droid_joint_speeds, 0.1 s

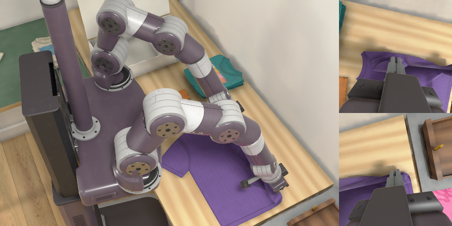R joints 6 28 72 56 110 8 -125, 529 -210 62, 46 9 -88, 18 -98 -1, 4. L joints -29 13 80 58 -69 19 105, 470 35 107, 45 9 -89, 19 -98 0, 5. Torso joints 773. Base. Camera -11 -793 1313, 16 61 -78, 97 -26 0

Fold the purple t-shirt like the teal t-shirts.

[0.09, -0.42, 0.97, -0.65, 0.38, 0.15, -0.47, 0.93, -0.28, -0.27, 0.51, -0.23, -0.19, 0.30, 0.56, 0.93, 0.001, 0.000, 0.000, 0.00]
